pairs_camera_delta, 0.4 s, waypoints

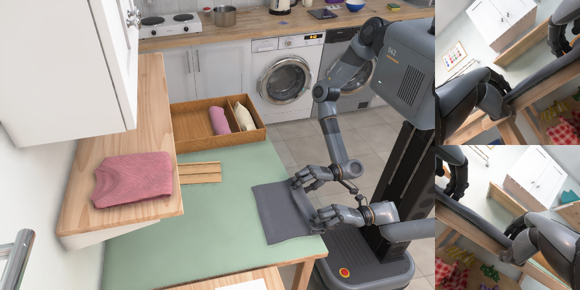R 306 163 1145, -76 59 27, -61 -53 -59, 33, tips 17 23 123, 26 73 124, 6 73 124, -13 40 66. L 338 264 1019, -77 55 31, 61 52 59, 30, tips 17 -25 123, 26 -71 125, 6 -72 125, -13 -40 67. Base. Camera 1699, -5 -77 -64

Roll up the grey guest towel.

R: position x=+3 y=+0 z=+1 rotation rx=-1.2 ry=-3.0 rz=+3.6 grip=-8 thumb thumb_x=+0 thumb_y=+6 thumb_z=+0 index index_x=+0 index_y=-4 index_z=+0 middle middle_x=+0 middle_y=-5 middle_z=+0 ring ring_x=+0 ring_y=-1 ring_z=+0 | L: position x=+3 y=+0 z=+1 rotation rx=-0.9 ry=-2.8 rz=+3.5 grip=-5 thumb thumb_x=+0 thumb_y=-2 thumb_z=+0 index index_x=+0 index_y=+4 index_z=-1 middle middle_x=+0 middle_y=+4 middle_z=+0 ring ring_x=+0 ring_y=+1 ring_z=+0 | base forward=+0 left=+0 turn_left=+0.0
